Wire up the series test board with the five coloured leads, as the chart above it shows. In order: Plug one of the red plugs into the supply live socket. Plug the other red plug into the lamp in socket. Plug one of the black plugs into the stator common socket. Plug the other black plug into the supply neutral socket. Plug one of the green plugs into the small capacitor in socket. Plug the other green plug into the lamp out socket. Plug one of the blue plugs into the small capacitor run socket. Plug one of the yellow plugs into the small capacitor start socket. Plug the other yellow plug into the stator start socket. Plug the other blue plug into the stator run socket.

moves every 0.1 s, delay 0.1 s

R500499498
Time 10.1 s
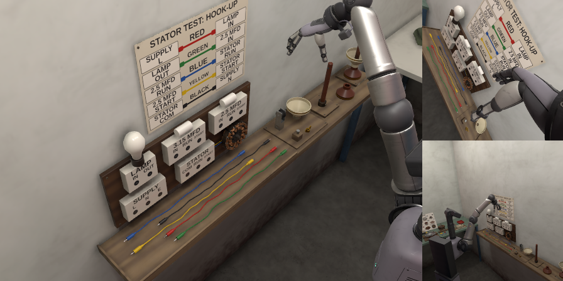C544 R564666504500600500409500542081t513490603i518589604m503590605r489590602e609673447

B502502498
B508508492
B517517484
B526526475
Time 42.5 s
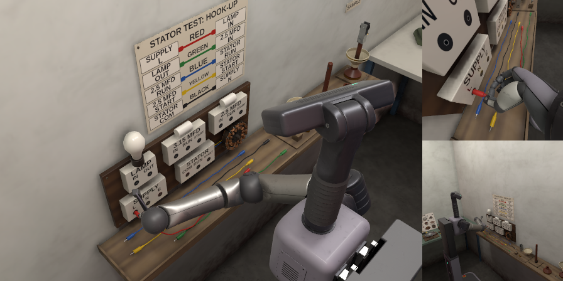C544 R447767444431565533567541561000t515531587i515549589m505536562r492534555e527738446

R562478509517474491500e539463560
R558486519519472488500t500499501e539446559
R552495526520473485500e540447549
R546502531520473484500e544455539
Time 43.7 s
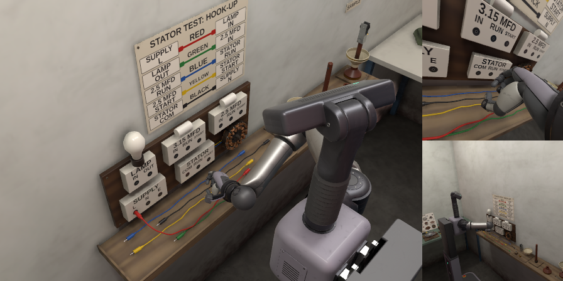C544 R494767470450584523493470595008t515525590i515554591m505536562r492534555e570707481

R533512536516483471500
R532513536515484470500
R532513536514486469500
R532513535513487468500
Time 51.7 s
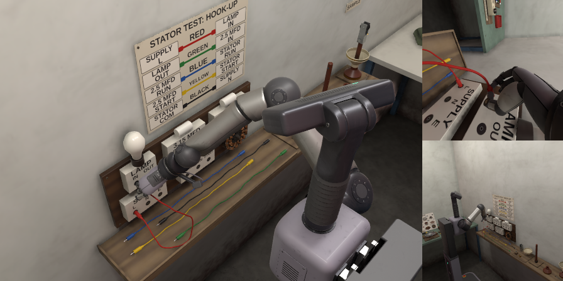C544 R448743447459581541429500430002t512529590i515549592m506538553r491537547e540662453

hold
hold
hold
hold
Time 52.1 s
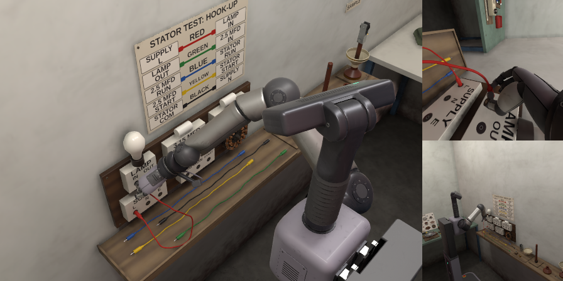C544 R447743448459581542429500430002t512529590i515549592m506538553r491537547e540662453

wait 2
R499499501500503500500
R497499503499505500500
R495499505499506500500
R495500505
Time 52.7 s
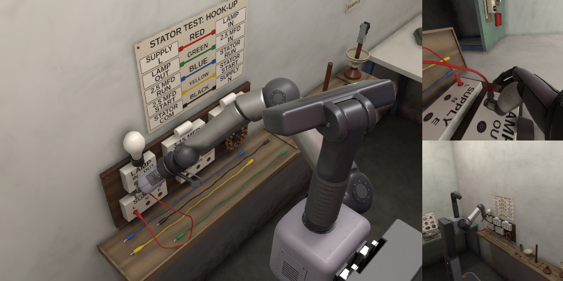C544 R447743449461582542426500433002t512529590i515549592m506538553r491537547e539662452

R496500504
hold
R499499501
Rt501508497i502491495
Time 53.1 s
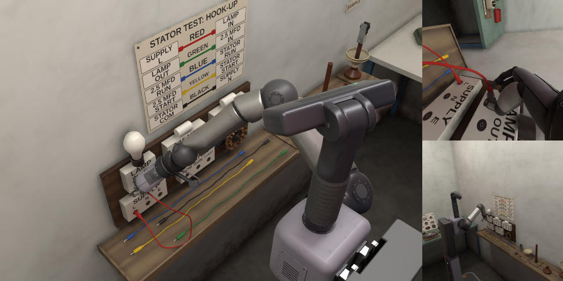C544 R446743449462582543425500434002t512529590i515549592m506538553r491537547e538662452

Rt501509496i502490494
Rt501511495i502489493
Rt501512494i502488492
Rt502513493i503487491
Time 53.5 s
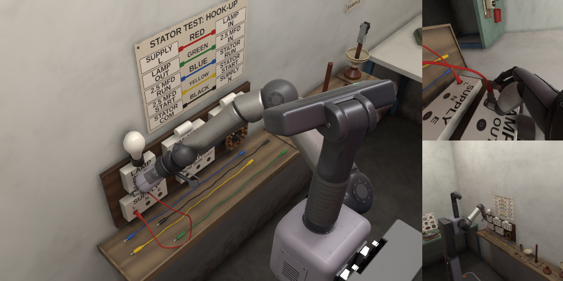C544 R446743450462582543425500434002t512529590i516549592m506538553r491537547e538662452

Rt502514493
Rt503512494i501488493
Rt503514492i503486491
R500500499
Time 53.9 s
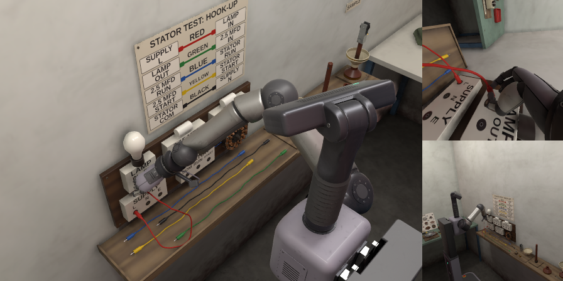C544 R446743450462582543425500434002t511529590i516548592m506538553r491537547e538662452

R501500498
R503500497
R503500496t503511494i502489493
Rt502507497i501493496
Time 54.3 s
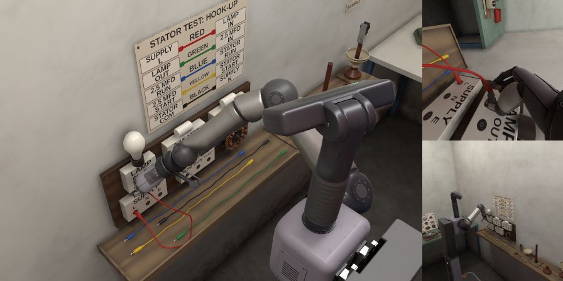C544 R446744449462582543425500434002t511529590i516548592m506538553r491537547e539662452

Rt502506497i501494496
hold
hold
hold
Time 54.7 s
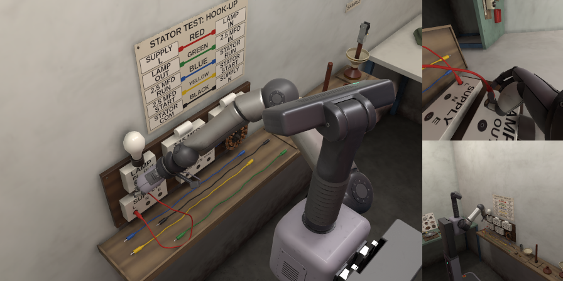C544 R447744449462582543425500434002t511529590i515548592m506538553r491537547e539662452

R501500498498502497500
R500500499495504495500
R499499500494505494500
R497498501494505495500e486490469
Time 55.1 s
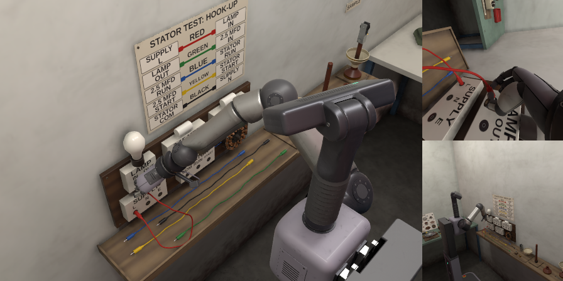C544 R447744449467585541423500436002t511529590i515548592m506538553r491537547e536659447

R497498502
R498499502
hold
hold
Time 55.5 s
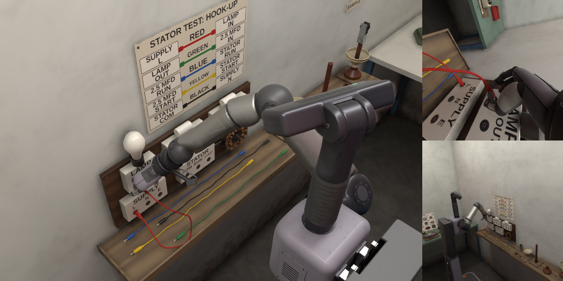C544 R446744449470587539421500439002t511529590i515548592m506538553r491537547e534658441

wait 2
R501499498
R502499497
R503499496
R503499496
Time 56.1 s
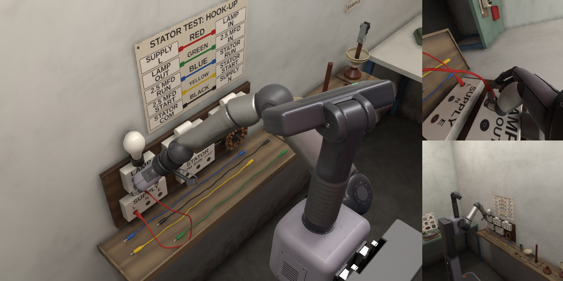C544 R446744449470587539421500439002t511529590i515548592m506538553r491537547e534658442

Rt502506497i501494497
R502500498
hold
R501500499
